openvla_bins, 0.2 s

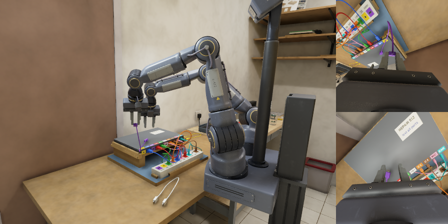R -110 77 1247, -7 89 45, 98 -3 20, 36. L -156 47 1022, -9 83 55, -98 1 -18, 19. Base. Camera 543, 2 -98 -21

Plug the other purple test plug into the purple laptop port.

110 131 110 127 161 136 83 128 136 123 125 133 127 0 128 128 128
